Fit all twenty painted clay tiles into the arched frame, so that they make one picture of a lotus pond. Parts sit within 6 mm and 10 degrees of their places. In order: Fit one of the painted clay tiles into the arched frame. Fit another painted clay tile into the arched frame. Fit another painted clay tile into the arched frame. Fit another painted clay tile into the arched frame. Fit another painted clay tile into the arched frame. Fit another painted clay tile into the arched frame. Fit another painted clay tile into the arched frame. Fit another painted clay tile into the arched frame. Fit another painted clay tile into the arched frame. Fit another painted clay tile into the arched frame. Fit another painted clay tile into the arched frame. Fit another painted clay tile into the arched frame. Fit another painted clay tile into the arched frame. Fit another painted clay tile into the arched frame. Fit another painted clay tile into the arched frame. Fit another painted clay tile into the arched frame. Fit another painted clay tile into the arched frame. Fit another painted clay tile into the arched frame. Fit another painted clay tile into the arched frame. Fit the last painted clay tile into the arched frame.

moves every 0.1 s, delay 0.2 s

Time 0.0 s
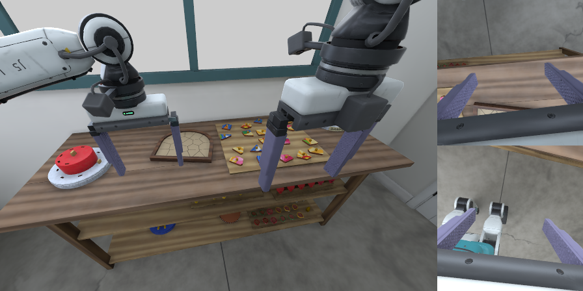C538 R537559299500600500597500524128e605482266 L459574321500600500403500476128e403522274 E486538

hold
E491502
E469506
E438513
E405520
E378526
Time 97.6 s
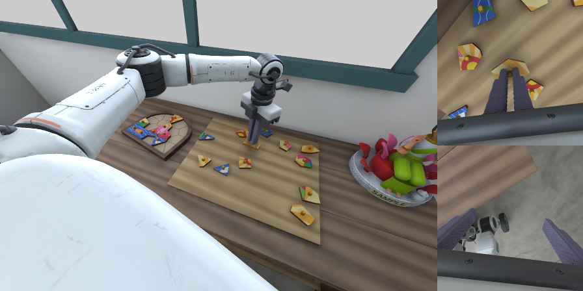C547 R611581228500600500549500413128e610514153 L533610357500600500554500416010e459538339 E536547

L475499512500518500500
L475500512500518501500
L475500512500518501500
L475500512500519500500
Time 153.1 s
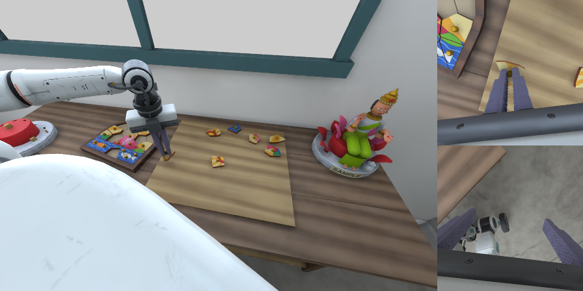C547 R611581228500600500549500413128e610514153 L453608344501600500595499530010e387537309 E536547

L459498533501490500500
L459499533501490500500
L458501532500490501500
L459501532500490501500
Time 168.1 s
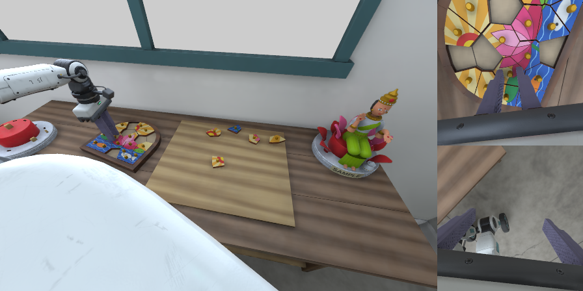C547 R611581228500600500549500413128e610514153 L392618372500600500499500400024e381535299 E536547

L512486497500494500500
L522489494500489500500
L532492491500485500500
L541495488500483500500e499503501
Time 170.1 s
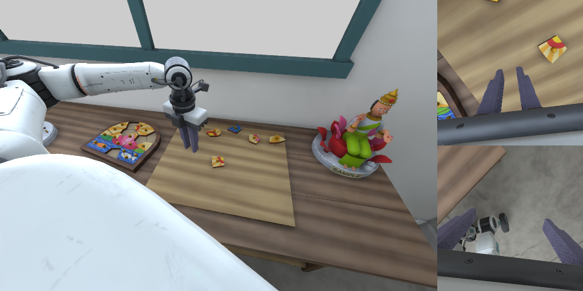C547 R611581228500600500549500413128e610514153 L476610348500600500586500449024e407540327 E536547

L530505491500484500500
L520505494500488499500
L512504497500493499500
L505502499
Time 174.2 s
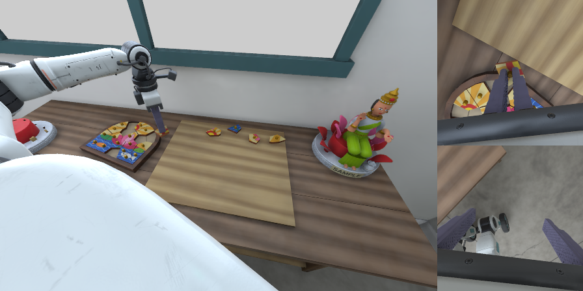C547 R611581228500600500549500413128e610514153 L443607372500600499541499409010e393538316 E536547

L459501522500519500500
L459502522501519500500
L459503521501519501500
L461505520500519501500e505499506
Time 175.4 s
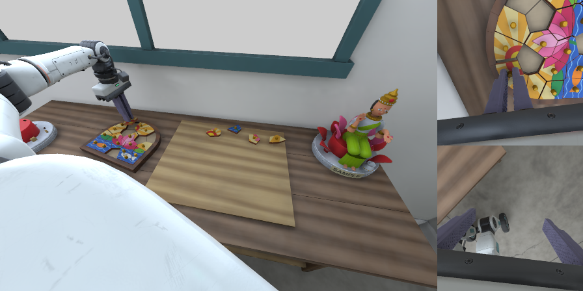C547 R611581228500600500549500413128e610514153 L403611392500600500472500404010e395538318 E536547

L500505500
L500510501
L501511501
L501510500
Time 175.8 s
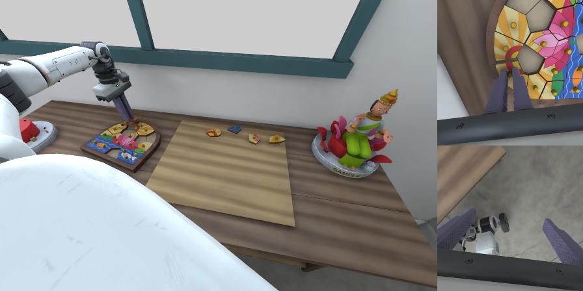C547 R611581228500600500549500413128e610514153 L403612393500600500472500404010e395538318 E536547

L500509500
L500507500
L500505500
L500503501
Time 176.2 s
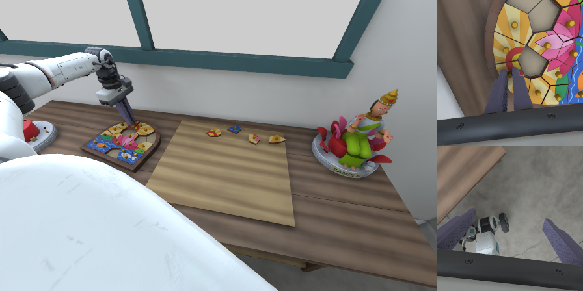C547 R611581228500600500549500413128e610514153 L403616393500600500472500404010e396539319 E536547

hold
hold
L500501500500500500514
hold
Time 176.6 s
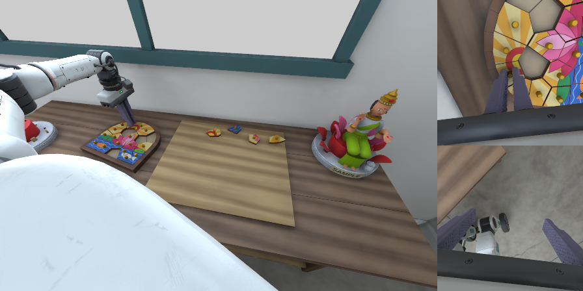C547 R611581228500600500549500413128e610514153 L403618393500600500472500404010e397540319 E536547

hold
hold
hold
hold
hold
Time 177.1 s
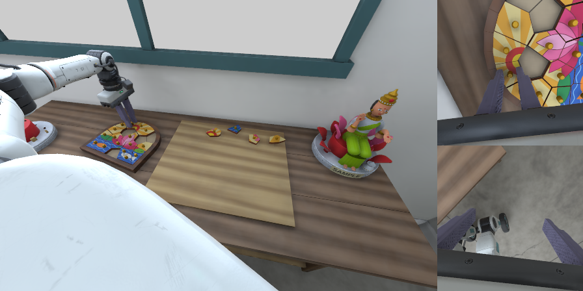C547 R611581228500600500549500413128e610514153 L403618393500600500472500404024e396540319 E536547

hold
L500493500
L501486500
L506484499
L513486499
L524488497
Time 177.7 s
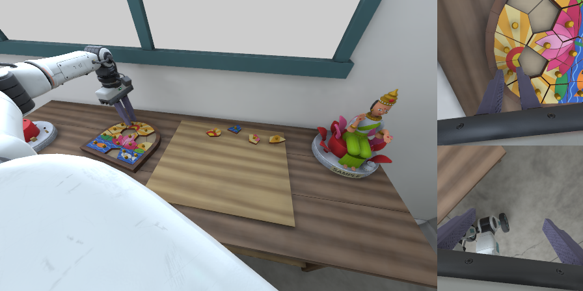C547 R611581228500600500549500413128e610514153 L404614393500600500472500404024e396539319 E536547

L534491496
L544495495
L553498494
L556500493
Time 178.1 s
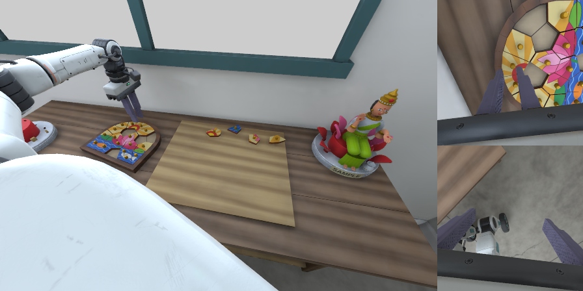C547 R611581228500600500549500413128e610514153 L413610392500600500472500404024e396538319 E536547

L555500493
L555500493
L555500494
L556500494e523499515
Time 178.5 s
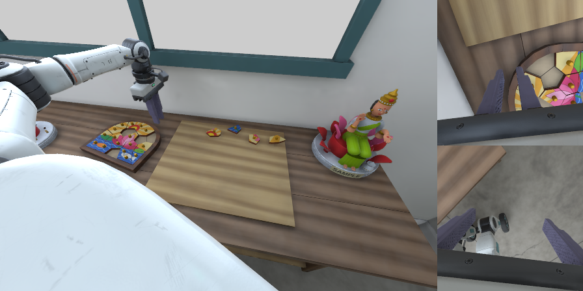C547 R611581228500600500549500413128e610514153 L440609389499600500472500404024e401539323 E536547

L556500494e527499516
L555501494e530500516
L554504493
L554505493
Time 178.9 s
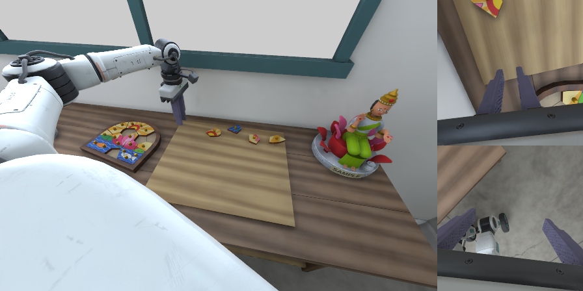C547 R611581228500600500549500413128e610514153 L465609386499600500472500404024e412539330 E536547

L552506494
L544506495
L533506496
L521505498
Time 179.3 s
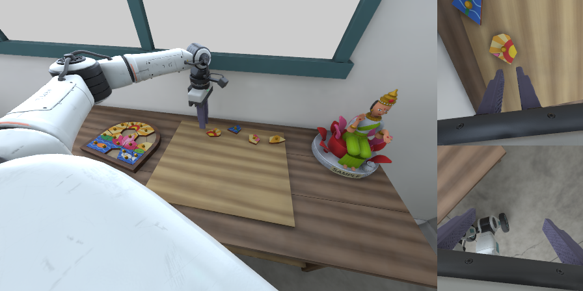C547 R611582228500600500549500413128e610514153 L488612383499600499472499404024e427541336 E536547

L512504499
L505502499
hold
L500500500
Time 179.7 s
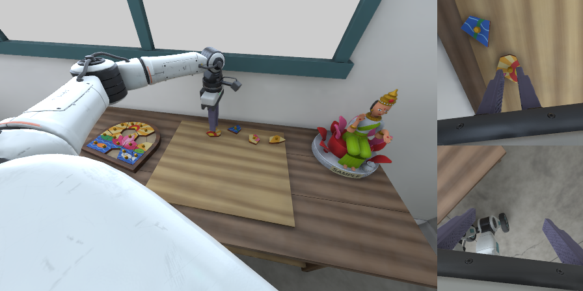C547 R611582228500600500549500413128e610514153 L496614382500600499472499404024e436542338 E536547

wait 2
L500504500
L499508500
L499511500
L499511500
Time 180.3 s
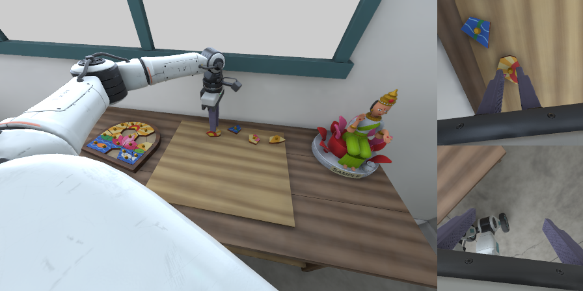C547 R611581228500600500549500413128e610514153 L496614382500600500472500404024e436543338 E536547

L500507500
L501502500501500500484
L501502500
L500503500
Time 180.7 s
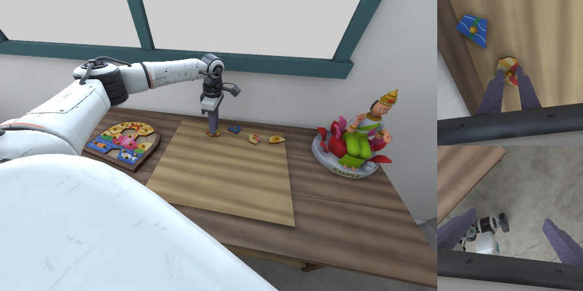C547 R611581228500600500549500413128e610514153 L496618382500600499472499404024e436544338 E536547

hold
hold
L500500500500501500496
hold
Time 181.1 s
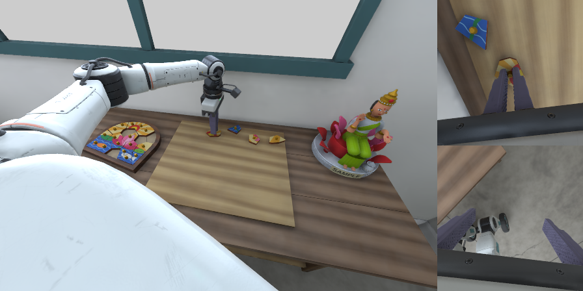C547 R611581228500600500549500413128e610514153 L496619382500600500472500404010e436544338 E536547

L500500500500500500496
hold
hold
L500494500
L499487500500499500500
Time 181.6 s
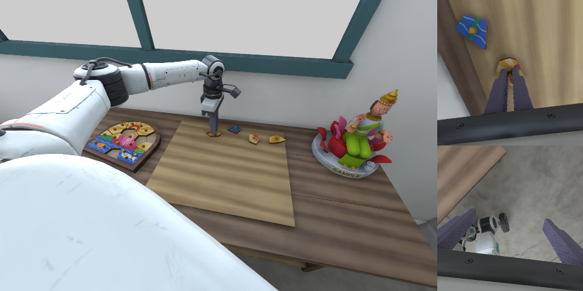C547 R611581228500600500549500413128e610514153 L496619382500600500472500404010e436544338 E536547

L498482500500497500500
L495482500500494500500
L491484500499488500500
L487487500499483500500
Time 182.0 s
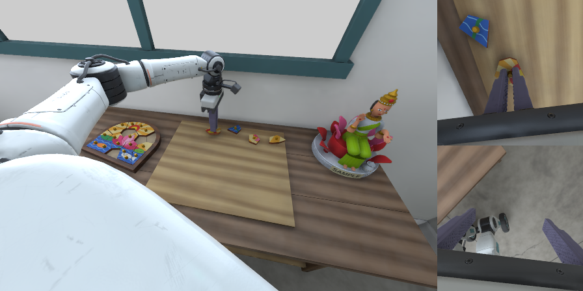C547 R611581228500600500549500413128e610514153 L496615382500600500473500404010e435543338 E536547

L483489500500481500500
L481491500500481500500
L480495499500482500500
L480499499500482500500
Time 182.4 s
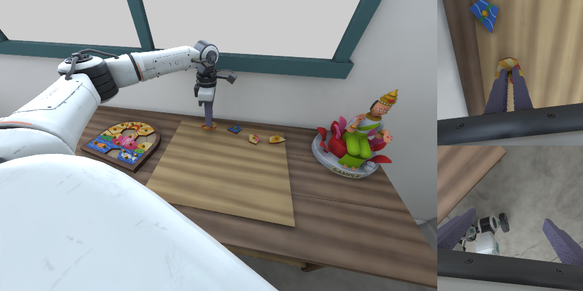C547 R611582228500600500549500413128e610514153 L491609382500600500493500400010e430541337 E536547

L479501500500481500500
L479500500499481500500
L479500500499482501500
L479500500500482501500
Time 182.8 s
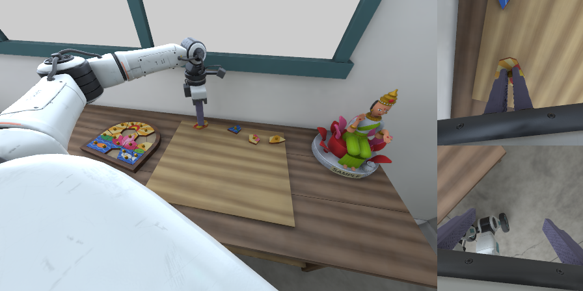C547 R611581228500600500549500413128e610514153 L481607382500600500525500403010e422540335 E536547

L480500500501482500500
L480500500500481500500
L480500500500481500500
L479500500500482500500
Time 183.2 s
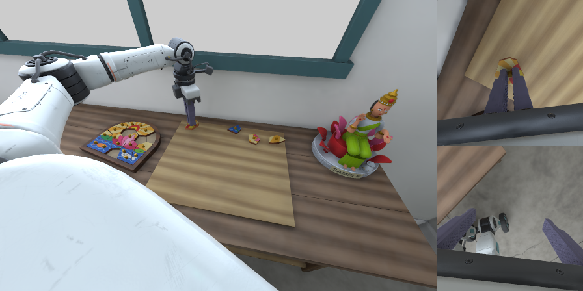C547 R611581228500600500549500413128e610514153 L472607382500600500551500414010e416540332 E536547

L479500500500482500500
L479500500500482500500
L480500499500482500500
L480500499500481500500
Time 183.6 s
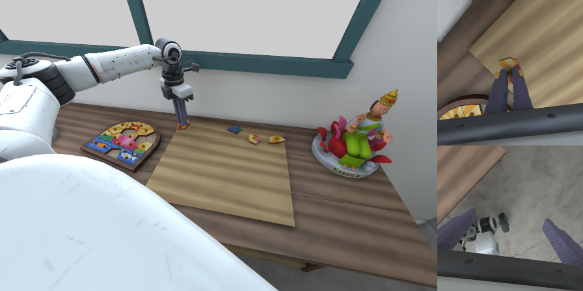C547 R611581228500600500549500413128e610514153 L464607382500600500571500429010e410540329 E536547

L479500500500481500500
L479500500500482500500
L480500500500482500500
L480499500500481500500
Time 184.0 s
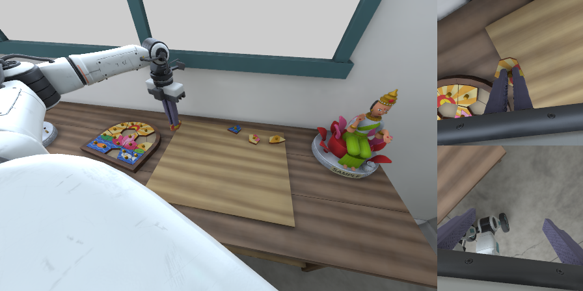C547 R611581228500600500549500413128e610514153 L454607381500600500590500456010e404539325 E536547

L480499500500481501500
L480500500499482501500
L479500500500482500500
L479500500500481500500
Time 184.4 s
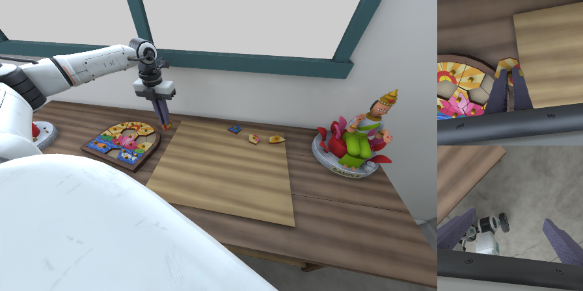C547 R611581228500600500549500413128e610514153 L445607381500600500599500483010e399539322 E536547

L479500499500481500500
L480500500500482500500
L480500500500482500500
L479500500500482500500
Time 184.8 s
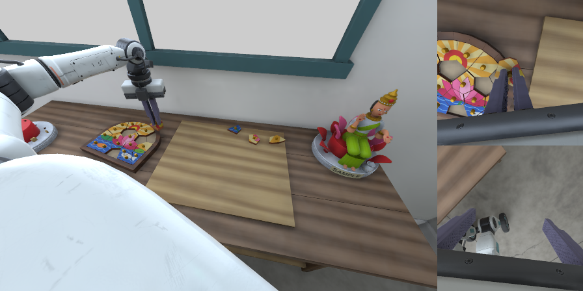C547 R611581228500600500549500413128e610514153 L436607381500600500599500512010e395538318 E536547

L479500500500482500500
L480500500500481500500
L480500500500481501500
L480500500500482501500
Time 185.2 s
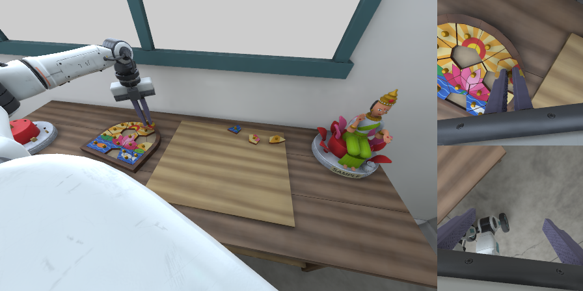C547 R611581228500600500549500413128e610514153 L428607381500600500594500535010e392538315 E536547

L479500500500482500500
L479500500500481500500
L479500499500481500500
L480501499500482500500
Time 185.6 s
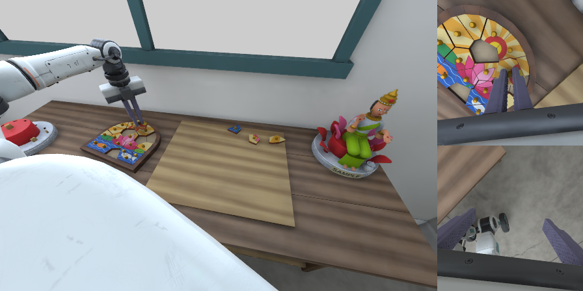C547 R611581228500600500549500413128e610514153 L418607381500600500578500563010e389537312 E536547

L480503500500482500500
L480506500500482500500
L484507500500482500500
L488506500500482501500
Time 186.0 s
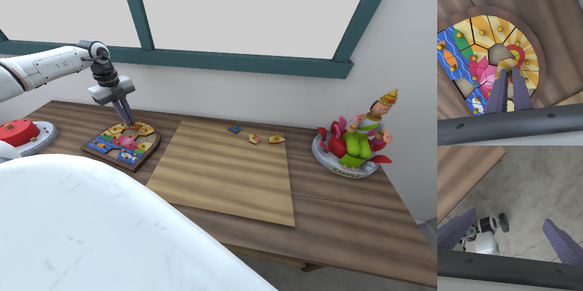C547 R611581228500600500549500413128e610514153 L409608381500600500556500583010e387536309 E536547

L492504500500487501500
L495503500500493500500
hold
L499501500500499500500
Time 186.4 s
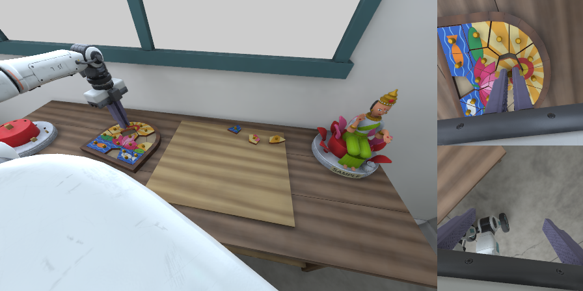C547 R611581228500600500549500413128e610514153 L403611381500600500534500594010e387536308 E536547

L500500500
hold
L500500500
L500505500
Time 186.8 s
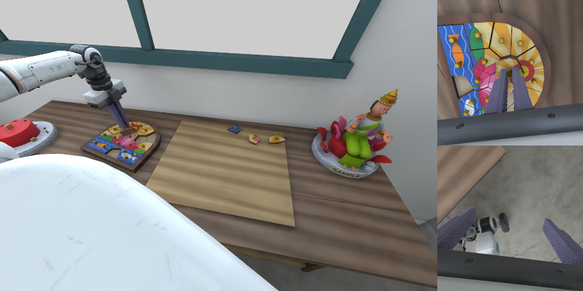C547 R611581228500600500549500413128e610514153 L402611381500600500531500595010e387536308 E536547

L500510501
L501511501
L501510500
L501508500
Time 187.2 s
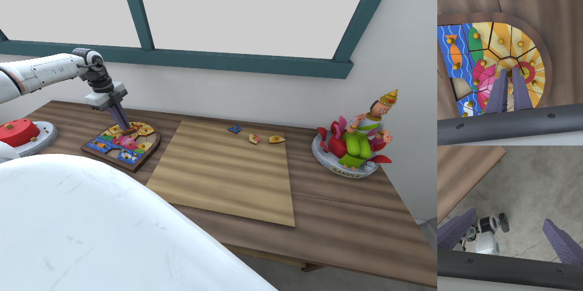C547 R611581228500600500549500413128e610514153 L402614381500600500531500595010e387536309 E536547

L500506500
L500505500
L500503500
L500501500
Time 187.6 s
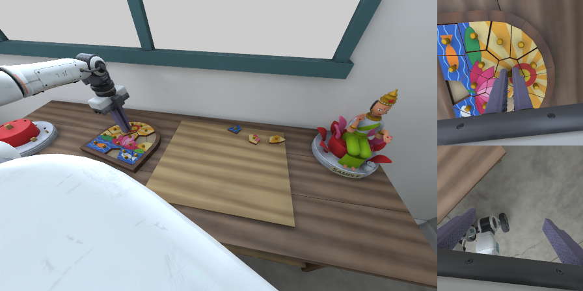C547 R611581228500600500549500413128e610514153 L402617381500600500532500595010e387537309 E536547

hold
hold
L500500500500500500514
hold
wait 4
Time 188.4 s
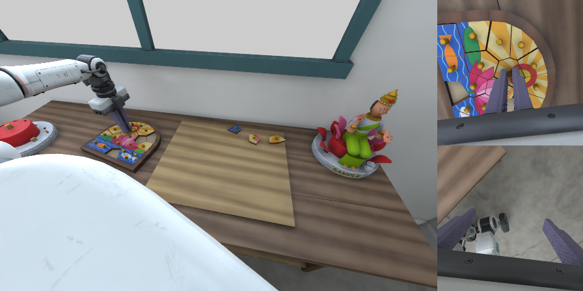C547 R611581228500600500549500413128e610514153 L402618381500600500532500595010e387537309 E536547

hold
hold
L500493500
L500486500
L503484498500503500500
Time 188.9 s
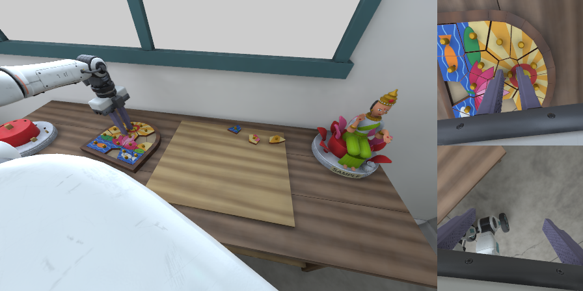C547 R611581228500600500549500413128e610514153 L402618381500600500532500595024e387537309 E536547

L506486496500507500500
L511489495500512500500
L517491493500517500500
L523495492500519500500
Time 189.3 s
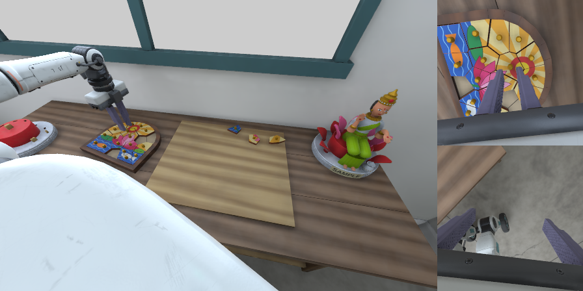C547 R611581228500600500549500413128e610514153 L404611380500600500539500592024e386536308 E536547

L526498491500519500500
L528500492500519500500
L529500493500519500500
L529500494499519499500
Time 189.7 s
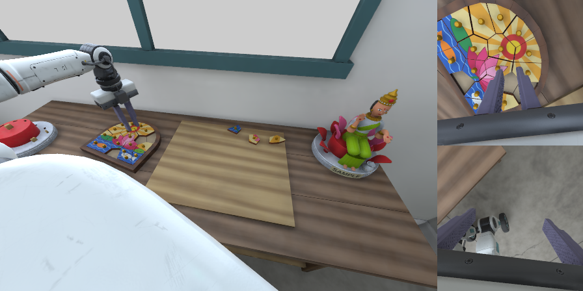C547 R611581228500600500549500413128e610514153 L413609377500600500560500580024e386536307 E536547

L529500494499519499500
L529501495500519500500
L529500495500518500500
L529500496500518500500
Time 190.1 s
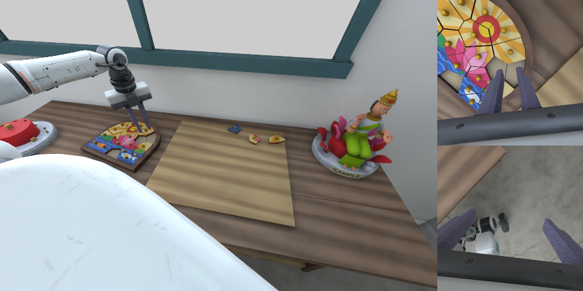C547 R611581228500600500549500413128e610514153 L426609374500600500581500559024e388537310 E536547

L529500497500519500500
L529500498500519499500
L530500498500519499500
L530500499500519500500
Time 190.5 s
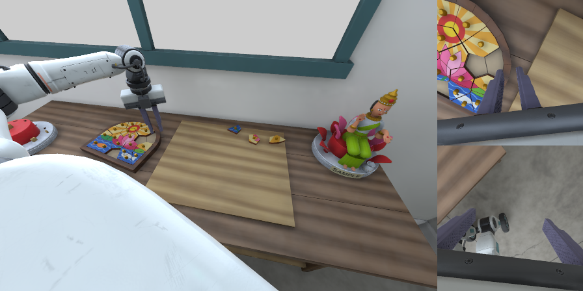C547 R611581228500600500549500413128e610514153 L439609373499600500594500533024e392538314 E536547

L529500500500519500500
L529500500500519500500
L529500501500519500500e517502514
L530500502500519500500e518500514
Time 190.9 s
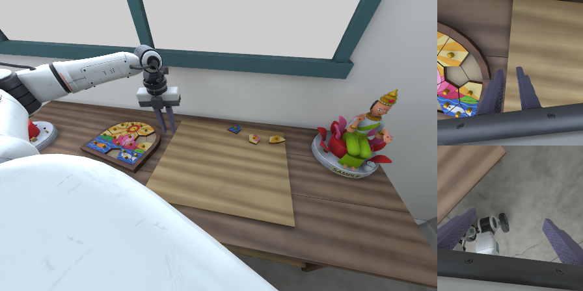C547 R611581228500600500549500413128e610514153 L453609372500600500600500501024e397540320 E536547

L529500502500519500500
L529500502500519500500
L529500503500518499500
L529500504500518499500
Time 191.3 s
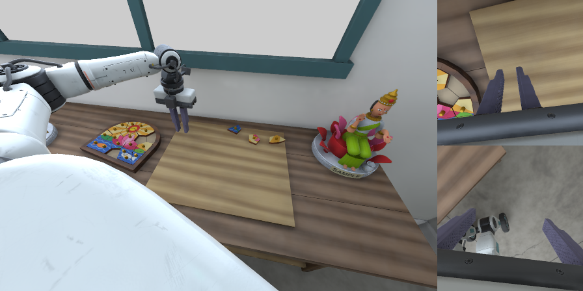C547 R611582228500600500549500413128e610514153 L466609373499600500596501472024e406541326 E536547

L529500505500519500500
L529500506500519500500
L529500506500519500500
L529500506500519500500
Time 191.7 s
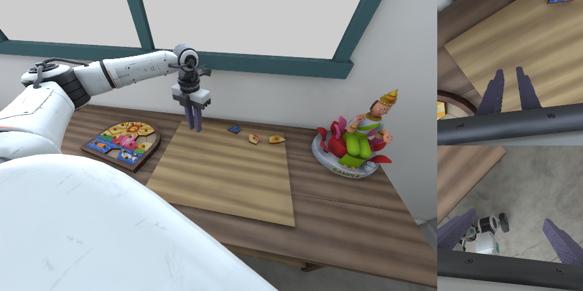C547 R611582228500600500549500413128e610514153 L479609374500600500584500445024e416543332 E536547

L528500506500519500500
L528500507501519500500
L528500508501519499500
L528500509500519499500
